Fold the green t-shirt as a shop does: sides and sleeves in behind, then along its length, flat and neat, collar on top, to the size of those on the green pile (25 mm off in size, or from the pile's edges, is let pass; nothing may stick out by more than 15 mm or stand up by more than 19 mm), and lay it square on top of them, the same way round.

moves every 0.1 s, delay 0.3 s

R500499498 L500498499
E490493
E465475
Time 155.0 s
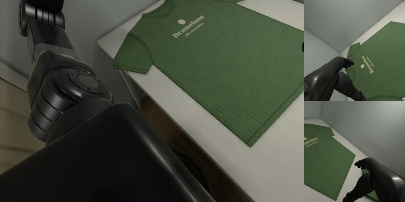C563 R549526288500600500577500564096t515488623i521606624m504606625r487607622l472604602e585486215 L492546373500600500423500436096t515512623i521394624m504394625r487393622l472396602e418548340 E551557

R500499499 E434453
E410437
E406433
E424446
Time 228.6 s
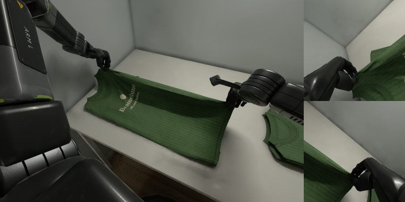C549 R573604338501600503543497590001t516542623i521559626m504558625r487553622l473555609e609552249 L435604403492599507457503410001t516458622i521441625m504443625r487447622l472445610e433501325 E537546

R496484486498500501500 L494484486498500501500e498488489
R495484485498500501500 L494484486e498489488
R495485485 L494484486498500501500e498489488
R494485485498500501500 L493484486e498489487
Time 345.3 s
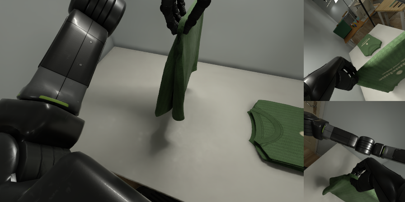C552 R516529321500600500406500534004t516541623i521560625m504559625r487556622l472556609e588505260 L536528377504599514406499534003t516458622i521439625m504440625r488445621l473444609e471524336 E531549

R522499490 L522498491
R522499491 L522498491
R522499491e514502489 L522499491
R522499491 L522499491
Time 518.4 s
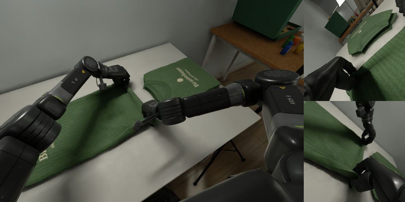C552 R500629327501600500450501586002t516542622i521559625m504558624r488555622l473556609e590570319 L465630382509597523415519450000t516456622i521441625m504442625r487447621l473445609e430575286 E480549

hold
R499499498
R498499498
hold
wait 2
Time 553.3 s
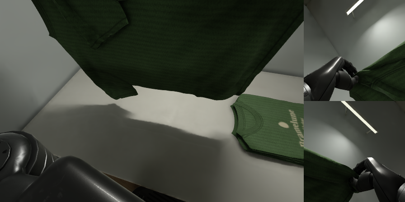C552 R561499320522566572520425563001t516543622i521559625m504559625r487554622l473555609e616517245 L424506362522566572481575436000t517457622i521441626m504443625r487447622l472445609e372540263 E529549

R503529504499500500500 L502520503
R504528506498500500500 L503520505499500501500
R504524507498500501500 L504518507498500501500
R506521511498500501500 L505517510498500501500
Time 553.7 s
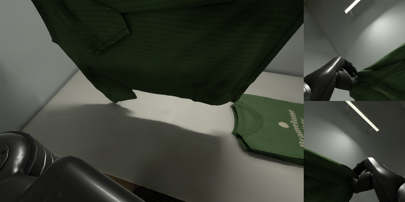C552 R561508321522567571520426564001t516543622i521559625m504559625r487554622l473555609e618522246 L425512363522567571480574436000t517457622i521441626m504443625r487447622l472445609e371541259 E529549

R506520514498500501500e501510503 L506516514498500501500
R507518517498500501500e501509503 L507515517498500501500
R508518519497500501500e501509503 L507514520497500501500
R508517520 L508515521
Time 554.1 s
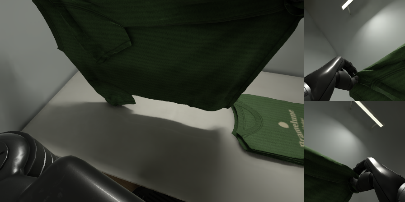C552 R563518324521569569520427566001t516543622i521559625m504559625r487554622l473555609e619527247 L426520366521569569480573434000t517457622i521441626m504443625r487447622l472445609e371541260 E529549

R508517520498500500500 L508515520498500501500
R507516519498500501500 L507514519498500501500
R507516518498500501500 L507514518498500501500
R507517517498500501500 L506514517498499500500
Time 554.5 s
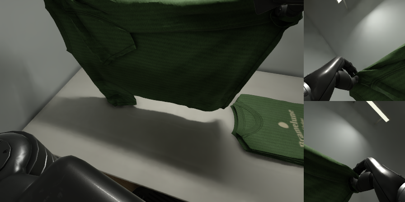C552 R565526332521571567521430568001t516543622i521559625m504559625r487554622l473555609e619531249 L428527374521571567479570432000t517457622i521441626m504443625r487447622l472445609e372540267 E529549

R507516517i499485495 L507515517498499500500
R507516518498500501500 L507515518498500501500
R507515518 L507515518498500501500
R507516518498500501500t502519492e497505505 L506516518498500501500
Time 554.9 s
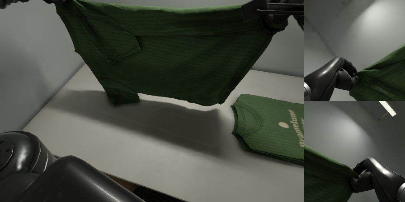C552 R567533339520574564521432571001t516543622i521559625m504559625r487554622l473555609e618536251 L430533381520574565478568430000t517457622i521441626m504443625r487447622l472445609e373540273 E529549

R507516517498500500500r500498500 L506515517
R507515517498500501500 L507514517499500501500
R507516517498500501500i498485494m500492497l500499500 L507515517498500501500
R507515518i498484494 L507515518498500501500
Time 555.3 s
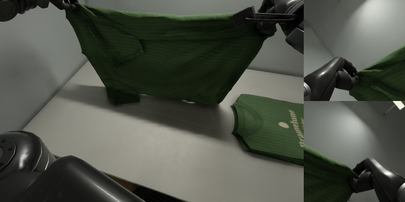C552 R570540347519576562522435572001t516542622i522558626m504559625r487554622l473555609e617539252 L433540389519576562478565428000t517457622i521441625m504443625r487447622l472445609e375541280 E529549

R507515517498500500500 L506515518498500501500
R506515517498500501500 L506515517498500501500
R506516517498500501500r500498500 L506515517498500500500
R507516517t503520491 L506515517498500500500
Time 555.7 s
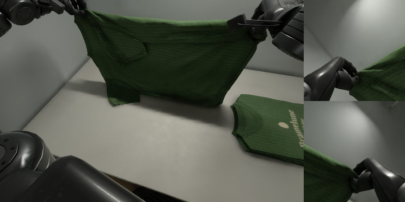C552 R572546354519578560522437574001t515542622i520559626m504558626r487553622l473554609e616543255 L435547396519578560477563426000t517457622i521441625m504443625r487447622l472445609e377543287 E529549

R507516517499500501500 L506515517498499501500
R507516516498500501500e494504507 L507515516
R507515516 L507515517499500501500
R506514516498500500500 L506515517498500501500
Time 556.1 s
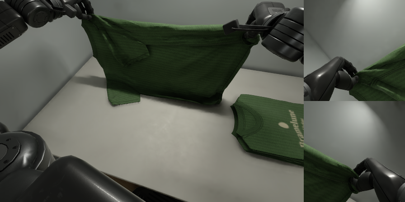C552 R575553362518579558523439576001t515542622i520558626m504558626r487552622l473554609e614546258 L437554404518580558476560424000t517457622i521441625m504443625r487447622l472445609e380545294 E529549

R506516517498500501500 L505515517
R506515517 L506515516498500500500
R507515517499500501500 L506515516
R506514516499500500500 L506514516499500501500
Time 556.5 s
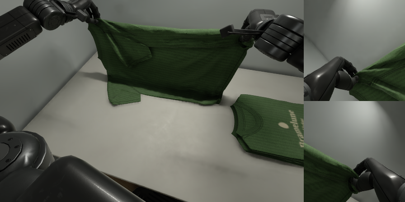C552 R577561369517582555523442578001t515542622i520558626m504558626r487552622l473554609e611548261 L440561411517582555476558422000t517457622i521441625m504443625r487447622l472445609e384547301 E529549

R506514516499500500500 L506514517
R506515516 L506514517
R507514516e490504509 L506514516499500500500
R506512514500500500500 L505512514
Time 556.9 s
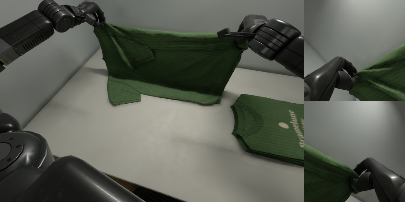C552 R579566376516583554524444579001t515542622i520558626m504558626r487552622l473554609e608551263 L442567417517583554475556421000t517457622i521441625m504443625r487447622l472445609e387549305 E529549

R505509512 L505509511
R503507508 L503506508
R503505505500501501500 L502504505
L501501502
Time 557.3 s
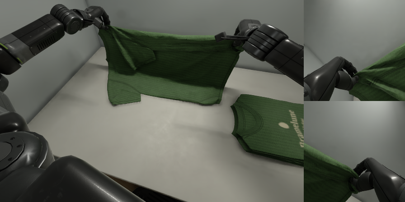C552 R581573383517583553524445580001t515542623i520558626m504558626r487552622l473554609e603553267 L444574425516584552475555420000t517457622i521441625m504443625r487447622l472445609e393553312 E529549

R501499499500500500500
hold
hold
hold
